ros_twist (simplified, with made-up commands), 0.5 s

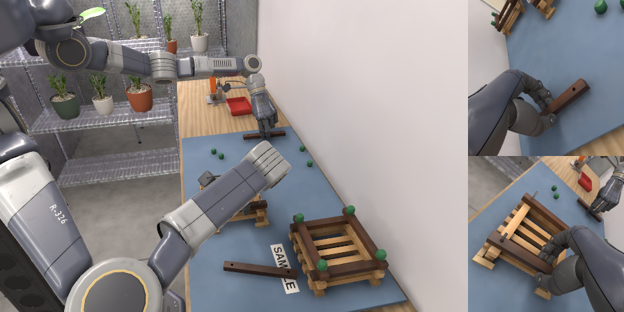R 472 -93 71, 0 1 -100, 0 100 1, 19, tips 15 30 124, 24 64 125, 6 64 125, -10 42 56, -22 42 51. L 624 283 36, 21 -1 -98, 2 100 0, 12, tips 15 -34 124, 24 -61 125, 7 -61 125, -10 -41 64, -21 -40 58. Base. Camera 373 -596 586, 13 80 -58, 98 -18 -3

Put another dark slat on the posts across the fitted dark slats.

right_twist: {linear: {x: 0.001, y: -0.021, z: 0.044}, angular: {x: 0.00, y: 0.00, z: -0.07}}
right_gripper: {position: 0.026}
right_thumb: {thumb_x: 0.000, thumb_y: -0.003, thumb_z: 0.000}
right_index: {index_x: 0.000, index_y: 0.006, index_z: 0.000}
right_middle: {middle_x: 0.000, middle_y: 0.004, middle_z: 0.000}
right_ring: {ring_x: 0.001, ring_y: -0.001, ring_z: 0.015}
right_little: {little_x: 0.000, little_y: -0.007, little_z: 0.012}
left_twist: {linear: {x: -0.018, y: -0.045, z: 0.124}, angular: {x: 0.00, y: 0.00, z: 0.52}}
left_gripper: {position: 0.000}
left_thumb: {thumb_x: 0.000, thumb_y: 0.000, thumb_z: 0.000}
left_index: {index_x: 0.000, index_y: 0.000, index_z: 0.000}
left_middle: {middle_x: 0.000, middle_y: 0.000, middle_z: 0.000}
left_ring: {ring_x: 0.000, ring_y: 0.000, ring_z: -0.006}
left_little: {little_x: -0.001, little_y: 0.001, little_z: -0.006}
cmd_vel: {linear: {x: 0.000, y: 0.000}, angular: {z: 0.000}}
